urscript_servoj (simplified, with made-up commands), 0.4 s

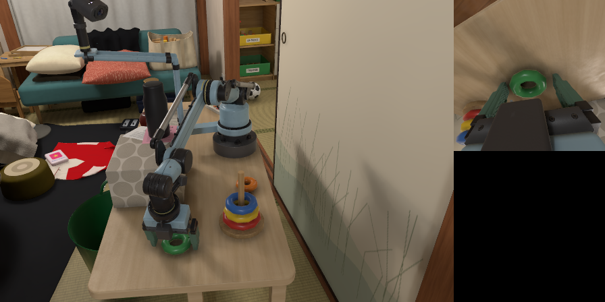R joints 28 69 107 -2 105 -9, 451 -253 668, -25 9 -97, -34 -94 0, 94. Camera 1140 -246 1308, -85 16 -50, 20 98 -3
servoj([0.4947, 1.2078, 1.8723, -0.0396, 1.8324, -0.1543])
rq_move(0)

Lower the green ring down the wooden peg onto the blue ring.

servoj([0.4947, 1.2072, 1.8753, -0.0395, 1.8321, -0.1543])
rq_move(109)
